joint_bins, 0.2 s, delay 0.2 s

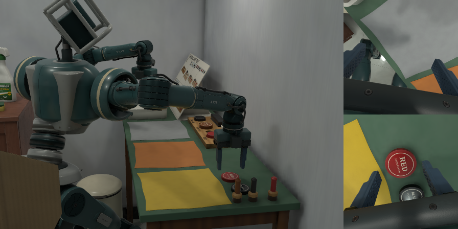R joints 65 127 -80 109 101 -75 -62, 173 -596 49, 1 0 -100, 71 -71 1, 69. L joints 98 6 -80 87 -82 101 -97, 414 -45 155, 0 0 -100, 0 -100 0, 110. Torso joints 258. Base. Camera -925 -1114 584, 79 54 -29, 57 -82 1

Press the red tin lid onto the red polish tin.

128 126 121 128 125 135 129 147 128 128 128 128 128 128 128 255 128 128 128 128
